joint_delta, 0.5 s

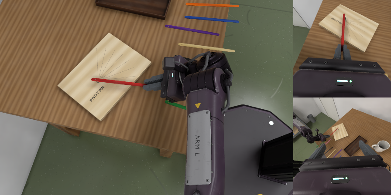R joints 25 99 -14 95 -59 51 -115, 488 -393 384, 40 70 -59, 79 -59 -16, 110. L joints 53 22 -95 101 -26 -84 -55, 488 1 49, 75 10 -66, 13 -99 0, 7. Torso joints 763. Camera 388 246 693, 14 -30 -94, -96 -28 -5

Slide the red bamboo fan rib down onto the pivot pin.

L499484493485504499503493
